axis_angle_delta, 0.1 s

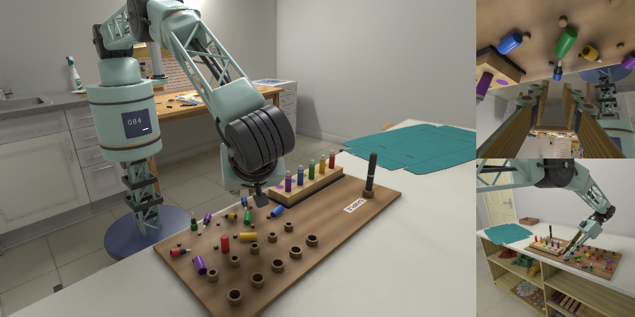R 884 -14 67, -62 41 -67, -56 -83 0, 27. Base. Camera 1399 -447 440, -72 58 -39, 64 76 -5

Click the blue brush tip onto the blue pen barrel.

position: 0.0 -0.1 -2.0; rotation: 0.39 0.92 -0.07 0.1
base: 0.0 0.0 0.0
